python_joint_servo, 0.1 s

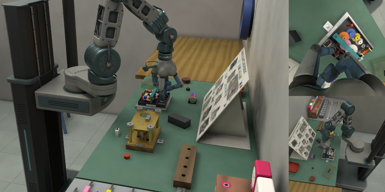R joints 34 -76 4 133 0 42 -50, 401 91 55, 0 0 -100, -3 100 0, 31, tips 0 -25 157, -23 0 98, 0 26 158, -21 0 124. Torso joints 534. Base. Camera 650 -1205 617, -23 89 -40, 97 26 2
arm.servo_j([0.599, -1.330, 0.077, 2.327, -0.005, 0.739, -0.865])
arm.gripper.move(0.031)
arm.move_thumb(0.000, -0.025, 0.157)
arm.move_index(-0.023, 0.000, 0.098)
arm.move_middle(0.000, 0.026, 0.158)
arm.move_ring(-0.021, 0.000, 0.124)
torso.move(0.534)
base.move(0.000, 0.000, 0.000)

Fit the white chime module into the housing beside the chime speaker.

arm.servo_j([0.598, -1.332, 0.057, 2.325, -0.005, 0.761, -0.845])
arm.gripper.move(0.032)
arm.move_middle(0.000, 0.026, 0.157)
